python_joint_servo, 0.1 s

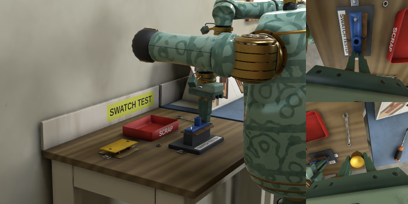R joints 122 64 -105 121 -113 110 -160, 406 -288 1061, 1 1 -100, 0 -100 -1, 37. L joints 99 0 -101 102 117 -94 25, 351 -73 939, 0 -1 -100, 96 -27 1, 12. Torso joints 321. Base. Camera -387 1345 1387, 54 -81 -24, -83 -56 1
right.servo_j([2.126, 1.119, -1.828, 2.115, -1.973, 1.917, -2.787])
right.gripper.move(0.037)
left.servo_j([1.725, -0.002, -1.757, 1.779, 2.042, -1.649, 0.438])
left.gripper.move(0.012)
torso.move(0.321)
base.move(0.000, 0.000, 0.000)

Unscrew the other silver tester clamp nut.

right.servo_j([2.128, 1.117, -1.827, 2.116, -1.972, 1.920, -2.785])
right.gripper.move(0.032)
left.servo_j([1.792, -0.013, -1.813, 1.784, 2.069, -1.571, 0.904])
left.gripper.move(0.000)
